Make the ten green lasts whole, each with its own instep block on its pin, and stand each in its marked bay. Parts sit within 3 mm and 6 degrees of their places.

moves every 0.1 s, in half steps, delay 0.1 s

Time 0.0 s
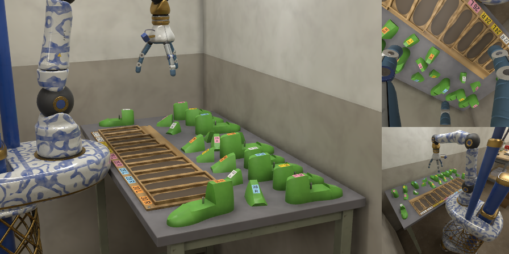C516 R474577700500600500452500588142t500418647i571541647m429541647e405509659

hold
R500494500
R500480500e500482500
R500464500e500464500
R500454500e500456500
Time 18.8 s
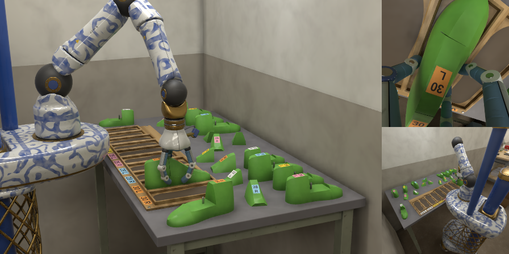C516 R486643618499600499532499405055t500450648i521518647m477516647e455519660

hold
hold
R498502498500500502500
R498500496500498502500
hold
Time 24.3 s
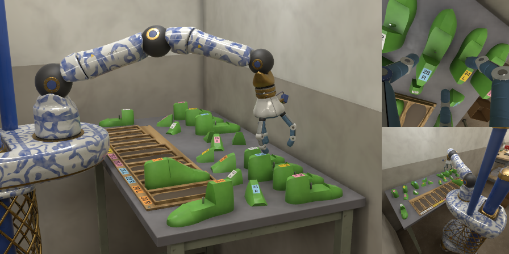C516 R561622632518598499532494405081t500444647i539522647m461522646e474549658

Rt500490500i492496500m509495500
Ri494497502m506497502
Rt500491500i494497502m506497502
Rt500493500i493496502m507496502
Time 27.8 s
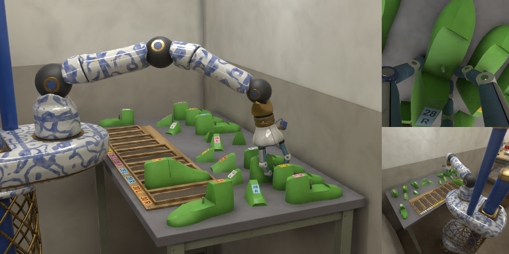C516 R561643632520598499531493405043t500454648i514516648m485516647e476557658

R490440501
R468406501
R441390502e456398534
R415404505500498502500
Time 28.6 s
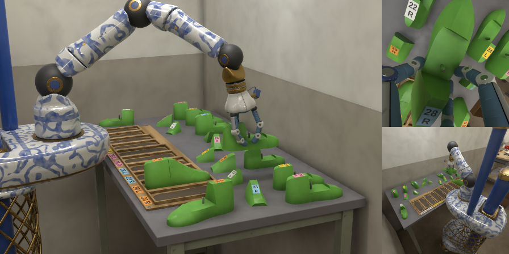C516 R537618632520598499532492405043t500454648i515516648m485516647e459525668

R379496505500500502500
R379496505
R379496503
R379496503
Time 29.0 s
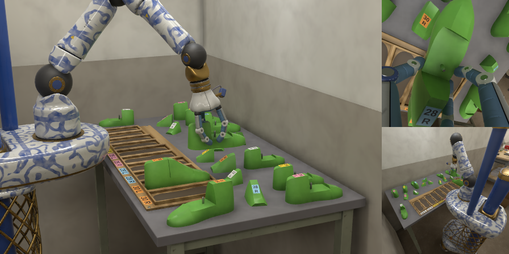C516 R508618634520598498532492406043t500454648i515516648m485516647e438507668

R381496503
R389496504498498502500
R401496503
R427498502
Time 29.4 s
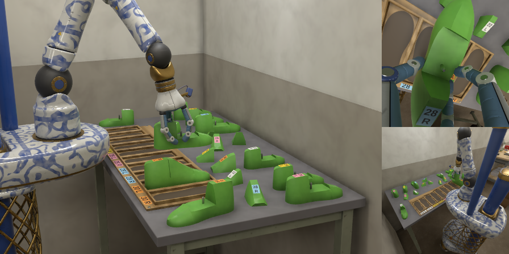C516 R486618635520598498532491406043t500454648i515516648m485516647e423499664

R456498501
R480498500
hold
hold
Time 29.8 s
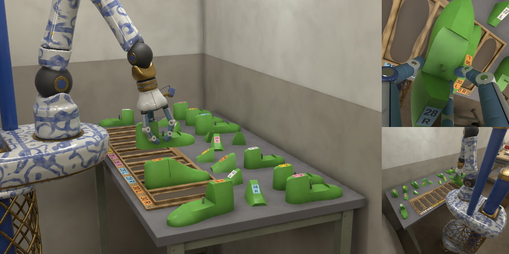C516 R475618635520598498533491406043t500454648i515516648m485516647e414496659

hold
R497536506502500496500
R495574510505500492500
R495590506
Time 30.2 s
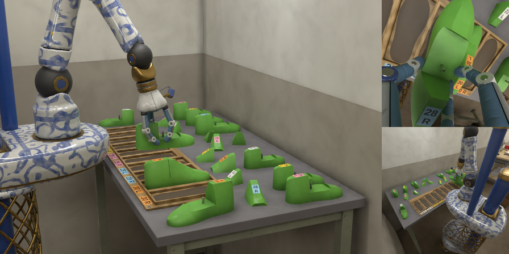C516 R474623636521598499533492406043t500454648i515516648m485516647e421498660

R494584501
R494564499e562526450
R496542500e539520454
R498526502502500500500e524514468
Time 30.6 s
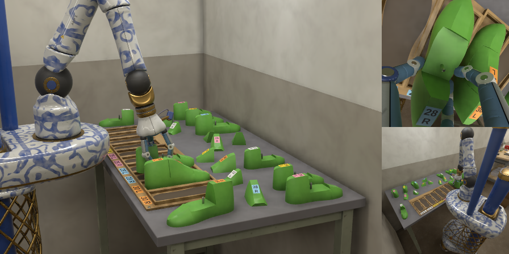C516 R474639636523597499533491406043t500454648i515516648m485516647e435503651

R496520502e518512482
R498514500e515510496
R498508500e512508503
R498506500e510506505
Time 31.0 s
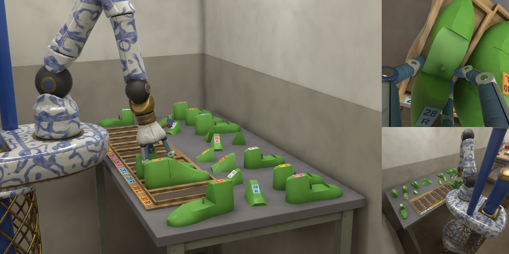C516 R474642636523597499532491406043t500454648i514516648m486516647e438505649

Re508506503
hold
hold
R502504496e503504490
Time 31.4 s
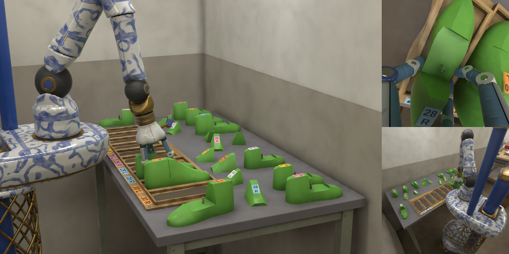C516 R474643636523597499532492406043t500454647i514516648m486515647e438505649

R505500494e498502484
Re499502488
hold
hold
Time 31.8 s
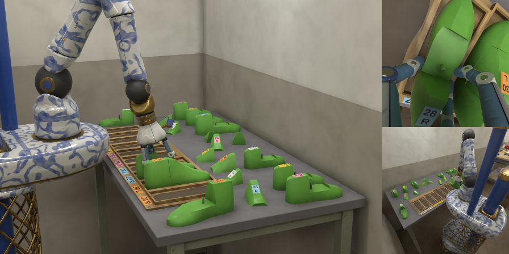C516 R474642636523597499532492406043t500454647i514516648m486515647e437505647

Rt500507499i505500500m495499500
Rt500482499i508505500m492504499
Rt500475497i507504498m493504498
Rt500474496i508503498m493504498
R500502502t500480495i510505500m489507500
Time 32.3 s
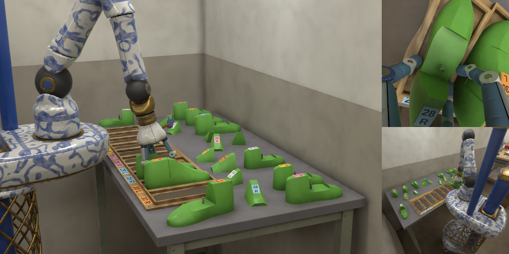C516 R474643635523597499533492406064t500436646i521520647m480519645e437505647

Rt500506501i509502501m490503502
Rt500518503i507499501m492500502
Rt500519503m494496501
Rt500511501i502498500m492495501
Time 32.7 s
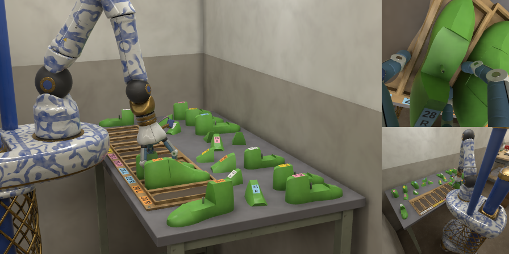C516 R474643636523597499533492406073t500439646i530521647m471521646e438505647

Rm490495501
Rt500508501m490497502
Rt500511500m491499502
Rt500513500m495503502
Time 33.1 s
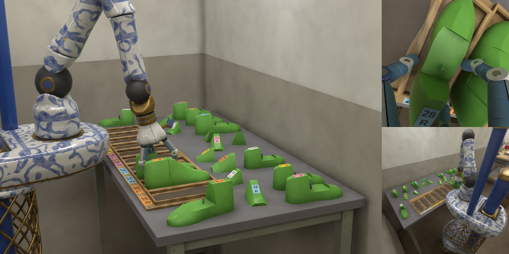C516 R474643636523597499533492406072t500444647i531520647m465516647e437505647

Rt500515500i508503500m492504501
R503500494t500515499m491505500
Rm490505499
Rm493505498
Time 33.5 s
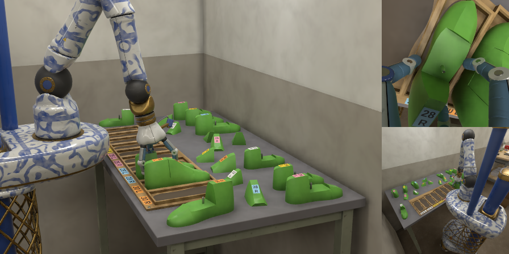C516 R474643637522597501533493406079t500448647i538522647m457518648e438505647

Rt500511499m498504498
Rt500510499m504503499
Rt500508499m509502500
hold
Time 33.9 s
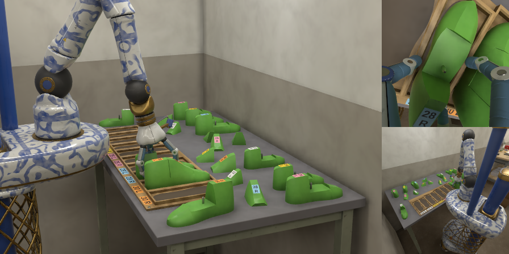C516 R474643637522597501532494405080t500450646i539523647m456519646e438505646

Rt500494501m504499503
Rt500491501m503499503
Rt500489501m502499503
Rt500489501m499503503
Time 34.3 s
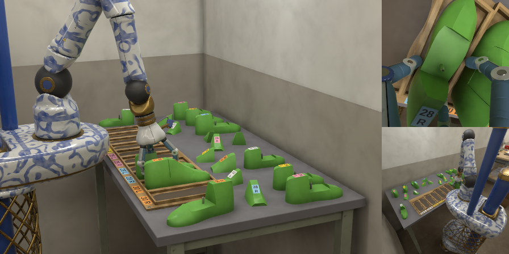C516 R474643636522597500532493405076t500448647i539523647m462515648e438505646

Rt500489501m497507501
R504498498t500490500m494511499
R506488499
R508472497
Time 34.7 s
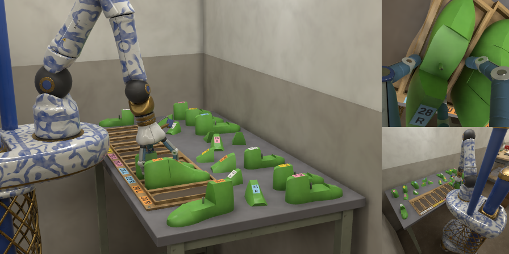C516 R474643636522597501532493405078t500445647i539523647m462515648e437505646

R509460495496500500500t500506499m498503499
R508456497498504500500m501499499
R517452492498512500500m503499499
R515468492498512502500t500503500
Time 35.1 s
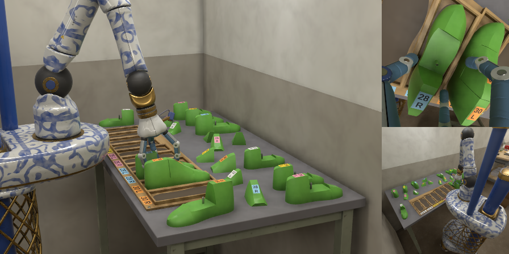C516 R475636635523597500531492405082t500445647i539523647m458520647e432502654

Rm502502499
hold
hold
hold
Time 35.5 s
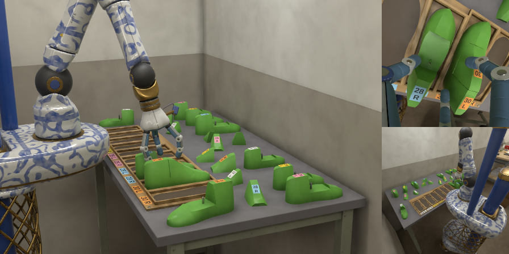C516 R477632634522598498526492404079t500447647i539523647m461522646e430501659

R515466490502514502500
R533436475502532504500
R559440460501554506500
R586462447503572508500
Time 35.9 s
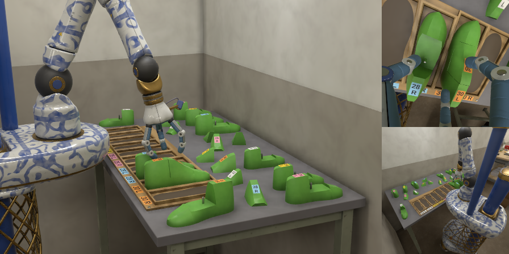C516 R482624631519598496510494401079t500447647i539523647m461522646e429502666

R603484439503582510500
R603496439505584509500
R601502438506584505500
R601504436508582505500
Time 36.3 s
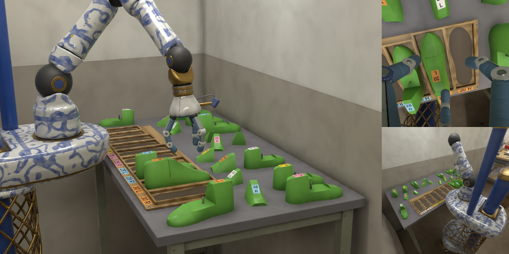C516 R503620618507599492452496412079t500448647i539523647m461522646e452519673

R604504435510582503500
R601506436510582501500
R593512440508578499500
R582518448508568497500
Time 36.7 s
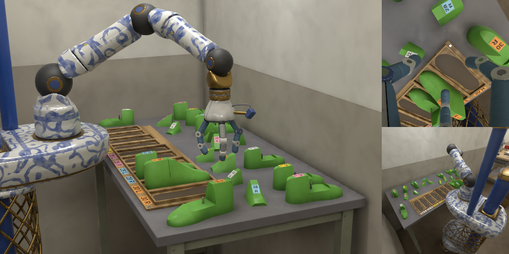C516 R522620606500600495414497449079t500448647i539523647m461522646e467536664

R560520462506550497500
R537518476504532496500
R517510488502516496500
hold
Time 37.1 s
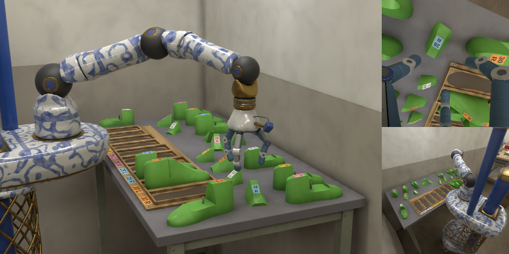C516 R535624598498600499401498486079t500448647i539523647m461522646e474550649

hold
hold
hold
hold
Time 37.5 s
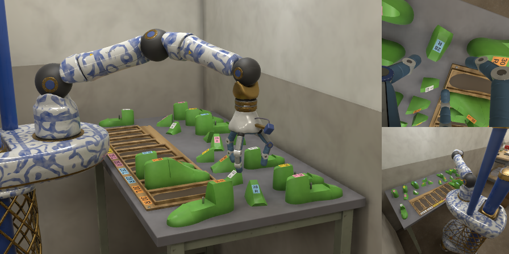C516 R536624597500600500401500488079t500448647i539523647m461522646e475551648

hold
R500498498
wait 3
Rt500487500i489493500m510495501
R500500500i493496503m507496503
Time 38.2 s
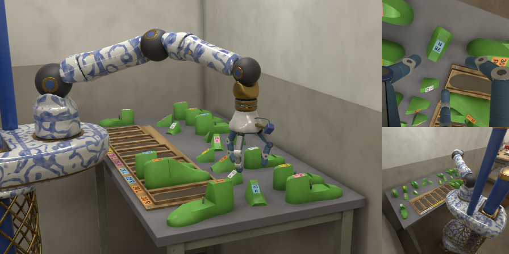C516 R536624597500600500401500488079t500447647i539522647m461522646e474551648

Ri493496503m507496503
Ri492496502m507496502
Ri489494500m509494501
Ri488493499m510494500
